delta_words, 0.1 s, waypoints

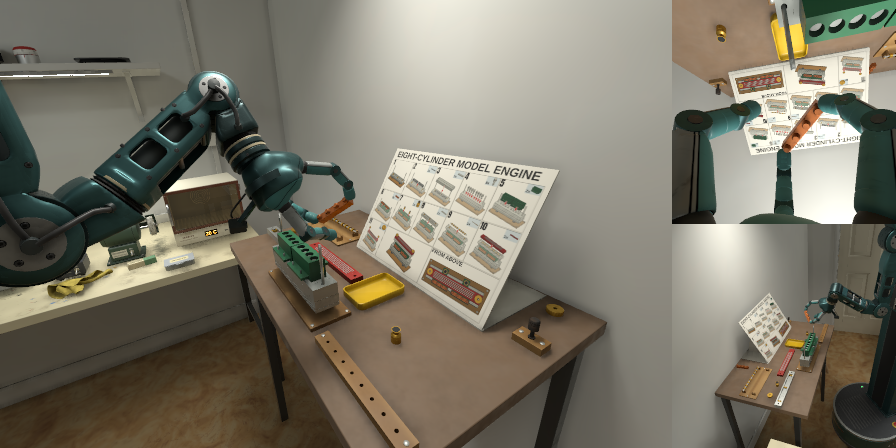R -24 177 488, 64 68 35, 1 -47 88, 73, tips 0 -37 151, 42 24 152, -42 24 153. Base. Camera 395, -3 37 93, 100 7 0

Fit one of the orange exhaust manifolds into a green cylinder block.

R left 7 away 8 tipnear 29 ccw 19 tipright 3 close 15t500500500i489494498m511493498 B499500500
